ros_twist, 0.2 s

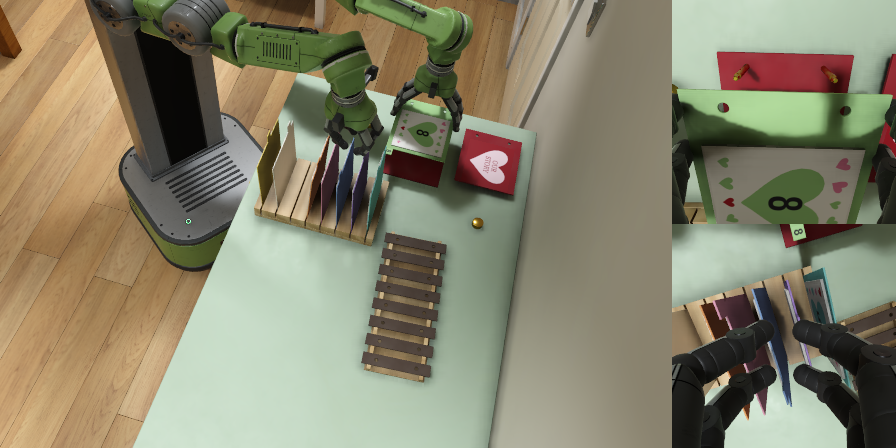R 628 91 229, 0 19 -98, 92 38 8, 12, tips 19 -14 146, 18 14 146, -18 15 147, -18 -14 147. L 578 359 86, 0 0 -100, 80 60 0, 126, tips 18 74 146, 18 -74 146, -18 -75 146, -18 74 146. Base. Camera 1210 -461 1219, -39 35 -85, 60 80 6

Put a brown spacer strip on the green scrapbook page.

right_twist: {linear: {x: 0.020, y: -0.103, z: -0.021}, angular: {x: -0.59, y: -0.21, z: 0.89}}
right_gripper: {position: 0.012}
right_thumb: {thumb_x: 0.000, thumb_y: 0.000, thumb_z: 0.000}
right_index: {index_x: 0.000, index_y: 0.000, index_z: 0.000}
right_middle: {middle_x: 0.000, middle_y: 0.000, middle_z: 0.000}
right_ring: {ring_x: 0.000, ring_y: 0.000, ring_z: 0.000}
left_twist: {linear: {x: 0.000, y: 0.000, z: 0.000}, angular: {x: 0.00, y: 0.00, z: 0.00}}
left_gripper: {position: 0.118}
left_thumb: {thumb_x: 0.000, thumb_y: 0.000, thumb_z: 0.000}
left_index: {index_x: 0.000, index_y: 0.000, index_z: 0.000}
left_middle: {middle_x: 0.000, middle_y: 0.000, middle_z: 0.000}
left_ring: {ring_x: 0.000, ring_y: 0.000, ring_z: 0.000}
cmd_vel: {linear: {x: 0.000, y: 0.000}, angular: {z: 0.00}}
